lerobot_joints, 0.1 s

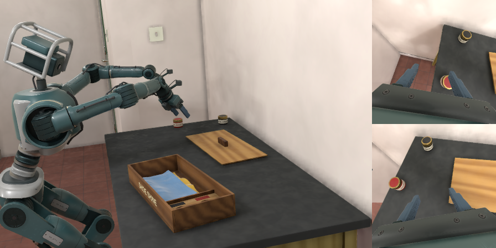R joints 103 -7 -102 56 -96 56 -140, 623 141 111, 54 28 -80, 47 -88 0, 72. L joints 117 53 -120 76 93 -52 23, 646 392 125, 59 0 -80, 0 -100 0, 75. Torso joints 250. Base. Camera 229 -1846 605, 20 95 -26, 97 -22 -8
{"right_j1.pos": 102.6, "right_j2.pos": -7.1, "right_j3.pos": -101.6, "right_j4.pos": 55.5, "right_j5.pos": -95.6, "right_j6.pos": 56.2, "right_j7.pos": -139.6, "right_grip.pos": 66, "left_j1.pos": 116.9, "left_j2.pos": 53.3, "left_j3.pos": -120.2, "left_j4.pos": 76.4, "left_j5.pos": 93.4, "left_j6.pos": -52.0, "left_j7.pos": 23.5, "left_grip.pos": 68, "t1.pos": 250.4, "forward.pos": 0.0, "left.pos": 0.0, "turn_left.pos": 0.0}

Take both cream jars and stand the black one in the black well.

{"right_j1.pos": 102.7, "right_j2.pos": -7.1, "right_j3.pos": -101.6, "right_j4.pos": 55.7, "right_j5.pos": -95.6, "right_j6.pos": 56.2, "right_j7.pos": -139.5, "right_grip.pos": 66, "left_j1.pos": 117.0, "left_j2.pos": 53.3, "left_j3.pos": -120.2, "left_j4.pos": 76.5, "left_j5.pos": 93.3, "left_j6.pos": -52.0, "left_j7.pos": 23.6, "left_grip.pos": 68, "t1.pos": 250.3, "forward.pos": -2.2, "left.pos": 33.1, "turn_left.pos": 0.1}
